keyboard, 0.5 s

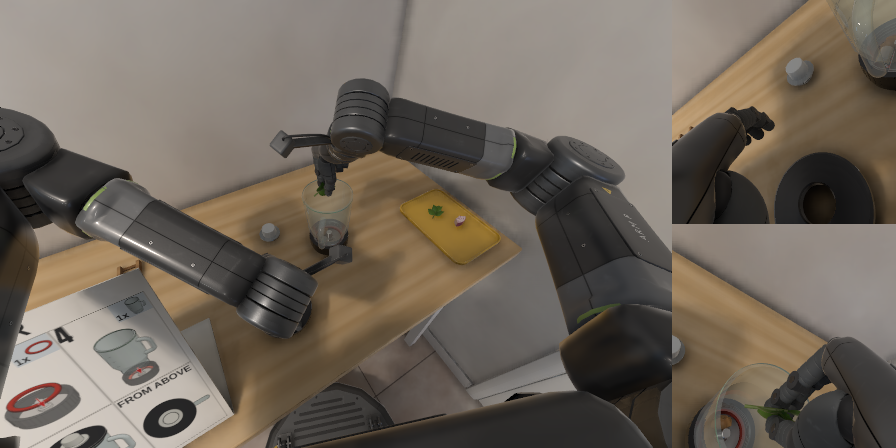R -19 353 407, 0 100 0, -34 0 94, 0, tips 16 37 124, 23 49 125, 6 49 125, -10 43 56, -22 42 51. L -111 463 220, 0 100 0, 57 0 -82, 96, tips 15 28 113, 21 -122 114, 4 -122 115, -13 -122 111, -28 -117 92. Base. Head -10 49. Camera 544, 0 76 65, 100 0 0

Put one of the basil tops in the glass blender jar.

R> a1 f24 L> x1
